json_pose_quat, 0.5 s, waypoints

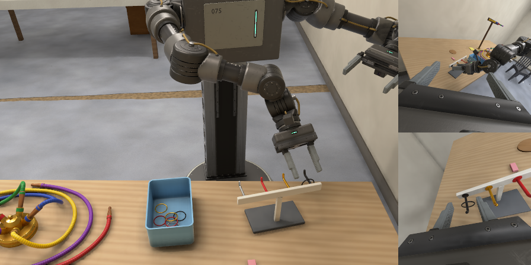R 673 107 136, 79 18 -58, 10 -98 -17, 54. L 534 298 327, 54 -80 -24, -80 -58 12, 110. Camera 1360 -221 786, -81 5 -58, 9 99 -5
{"right": {"position": [0.673, 0.107, 0.136], "rotation": [0.098, -0.890, -0.006, -0.446], "gripper": 0.054}, "left": {"position": [0.534, 0.298, 0.327], "rotation": [0.320, 0.718, -0.326, 0.525], "gripper": 0.110}}

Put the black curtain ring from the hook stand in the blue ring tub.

{"right": {"position": [0.688, 0.109, 0.106], "rotation": [0.103, -0.888, -0.009, -0.448]}, "left": {"position": [0.533, 0.298, 0.327]}}
